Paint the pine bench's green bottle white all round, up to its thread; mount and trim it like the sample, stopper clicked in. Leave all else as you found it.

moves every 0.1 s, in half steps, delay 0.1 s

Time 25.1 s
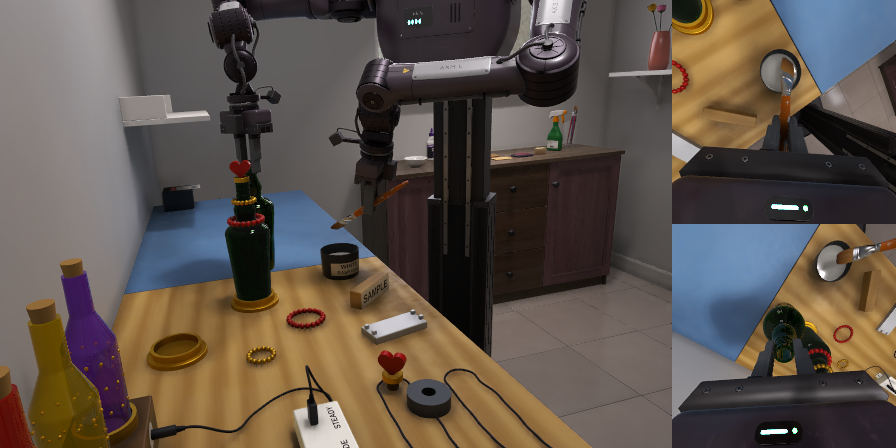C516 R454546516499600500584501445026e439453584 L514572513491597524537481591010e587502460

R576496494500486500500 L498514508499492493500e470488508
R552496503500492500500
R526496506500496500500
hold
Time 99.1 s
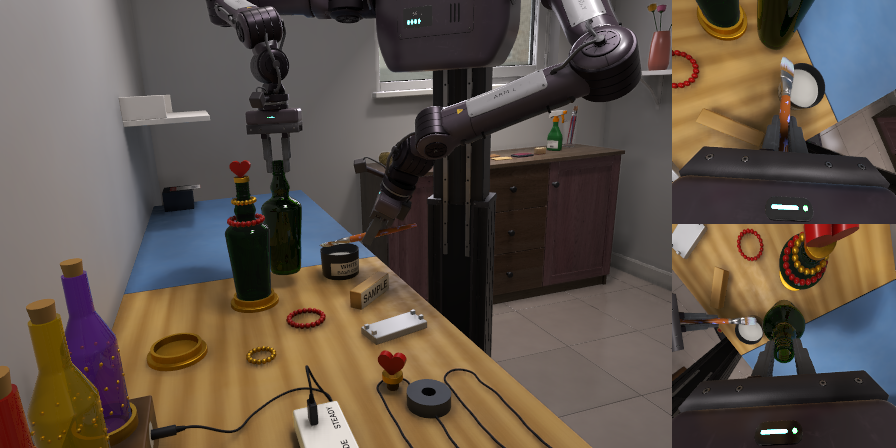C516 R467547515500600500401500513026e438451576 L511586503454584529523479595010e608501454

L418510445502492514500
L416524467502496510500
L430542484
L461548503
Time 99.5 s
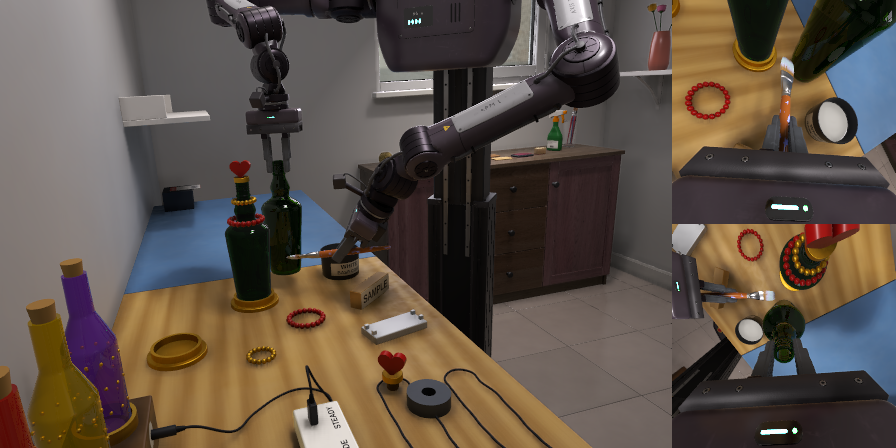C516 R467547514500600500401500513026e438451576 L494591493445578529520479596010e601503456

L491544520499500502500
L507526528
L506504529
L505482518
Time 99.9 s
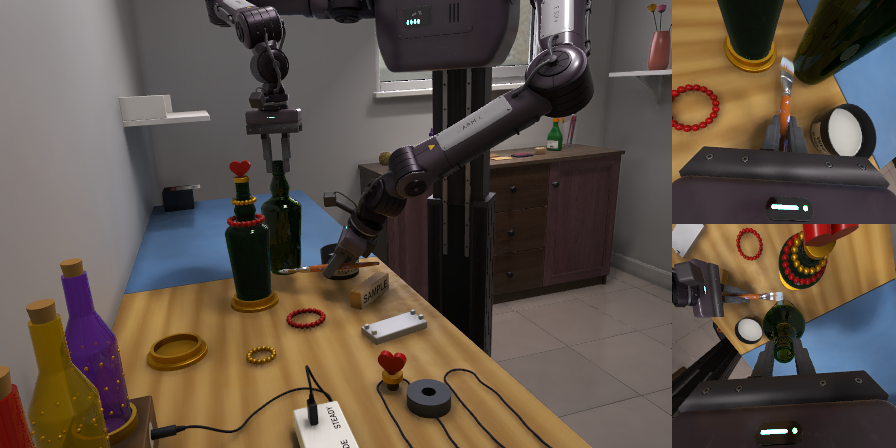C516 R467547515500600501401500513026e437451576 L491599496444578528520480596010e594507462

L502466510
L501458503
L501456503
L504458502
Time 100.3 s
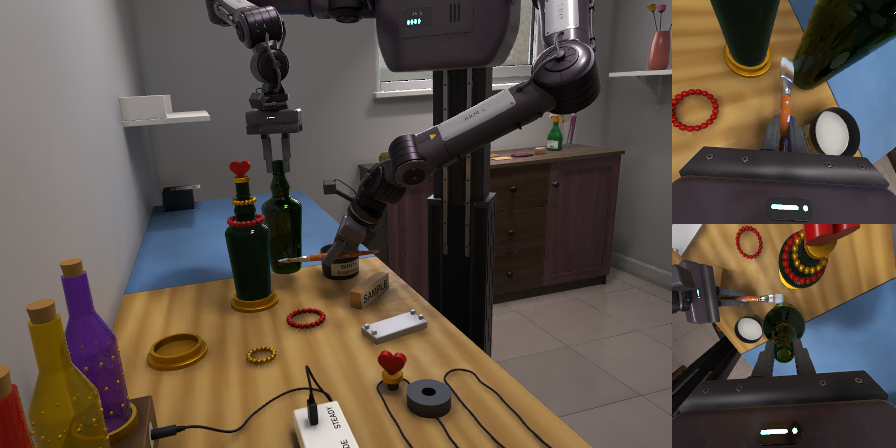C516 R467547515500600501401500513026e437451575 L491592498444578527519480596010e595506460

L504460500
L503458499
L502458501
L502458501
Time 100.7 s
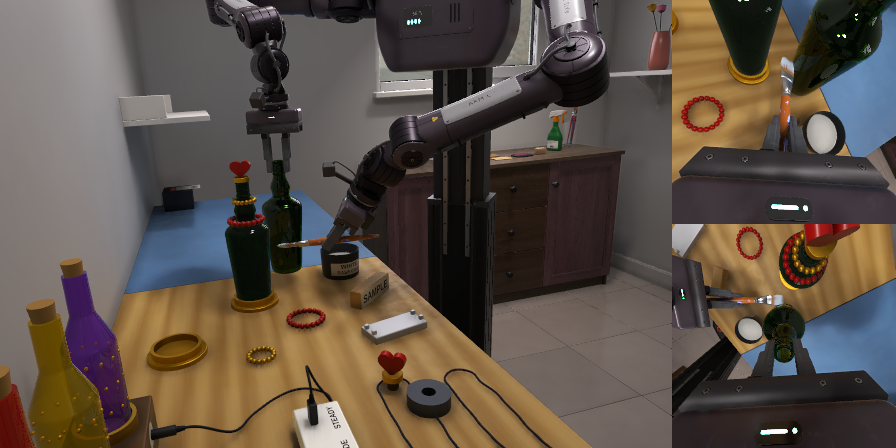C516 R467547515500600501401500513026e437451576 L491583497444578528520480596010e597503457

L502460501
L503460499
L503458499
L504458502
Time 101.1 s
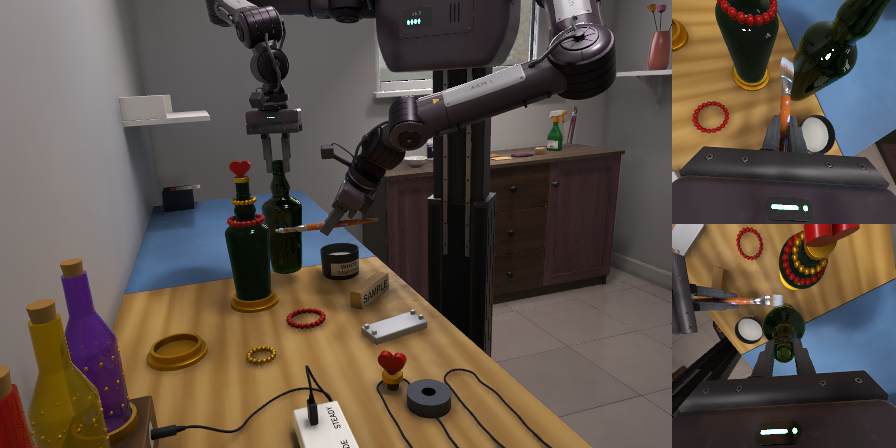C516 R467547515500600501401500513026e437451576 L491575497444578528520480596010e598500454

L504458502
L504460500
R503496499497496501500 L504466502
R503496499498478499500 L503478504
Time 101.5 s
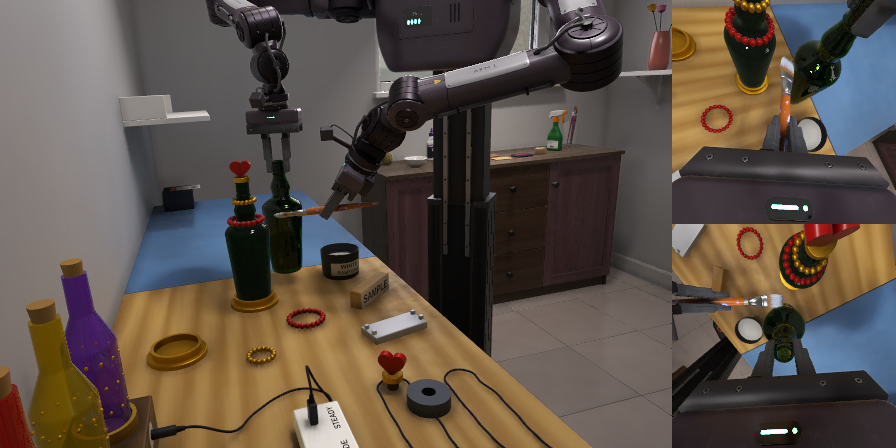C516 R467547515500600501401500512026e437451576 L491566496444578527519480596010e599497451

R503496499498464499500 L501492503
R503496499497474501500 L502512505
L502528505
R504494500498498499500 L504538506
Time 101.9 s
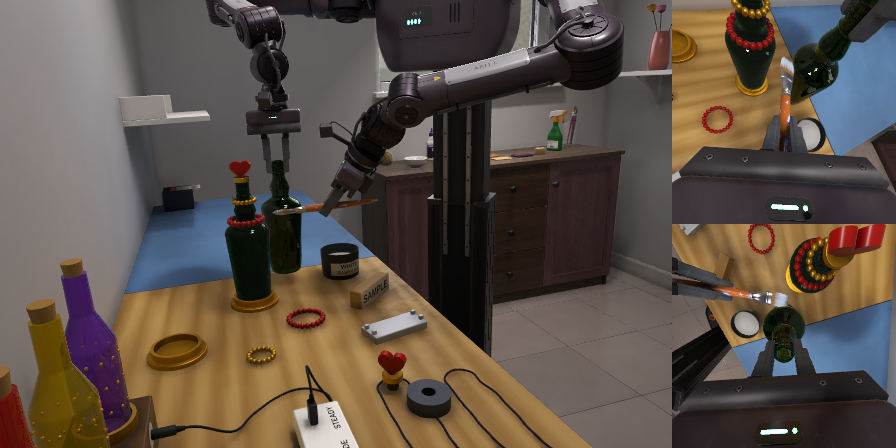C516 R467547515500600501400500494026e437451576 L491566496444578528519480596010e599496451

L505540504
L505540504
L505540504
R504496500 L502540505
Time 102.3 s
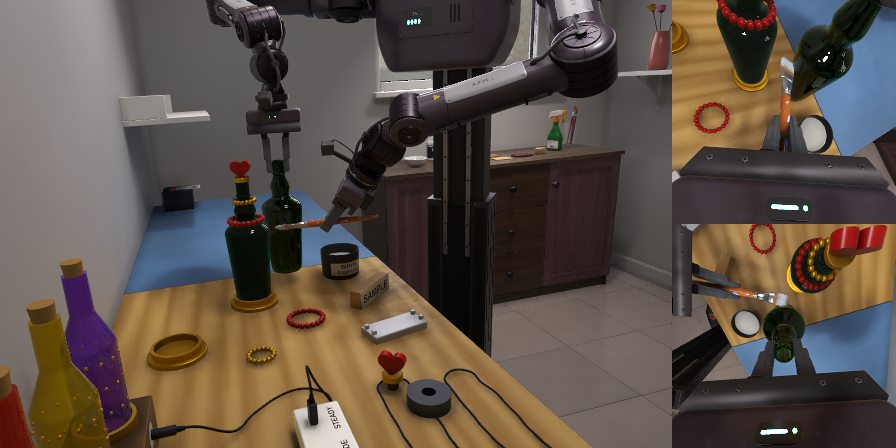C516 R467547515500600500400500494026e437451576 L491575497444578528520480596010e599499453

L504540506
L503538504
L504538502
L505538504
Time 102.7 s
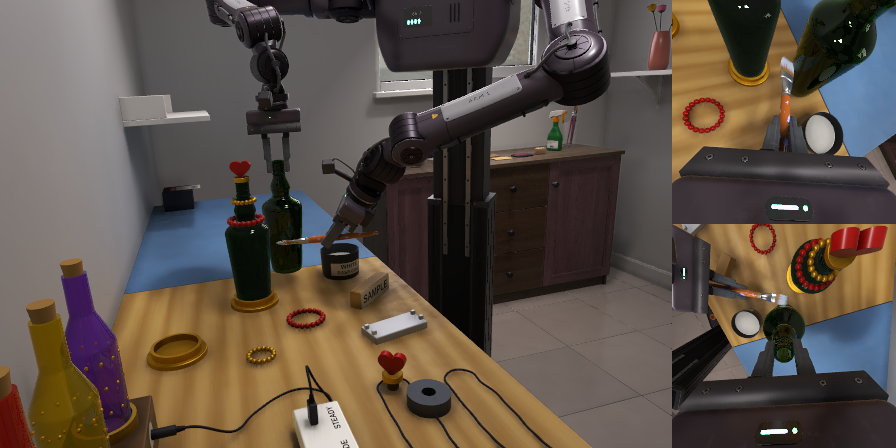C516 R467547515500600500400500494026e437451576 L491584497444578528520480596010e597502456

L503536504
L504536502
L504538502
L503538504
